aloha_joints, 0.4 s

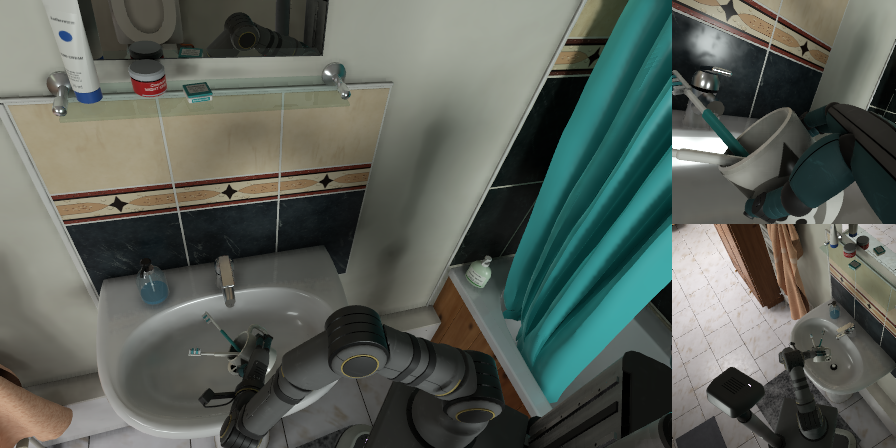R joints -25 52 12 101 102 -85 7, 489 64 904, 53 -41 -74, -7 -89 44, 64, tips 13 1 104, 17 78 105, 3 78 105. Torso joints 591. Camera 209 435 1833, 23 -65 -72, -88 -46 13
[-0.445, 0.916, 0.204, 1.757, 1.778, -1.486, 0.114, 0.80, 0.013, 0.001, 0.104, 0.017, 0.078, 0.105, 0.003, 0.078, 0.105, 0.591]

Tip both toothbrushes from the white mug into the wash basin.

[-0.385, 0.985, 0.229, 1.691, 1.772, -1.412, -0.240, 0.62, 0.015, 0.033, 0.101, 0.017, 0.058, 0.105, 0.003, 0.067, 0.104, 0.591]
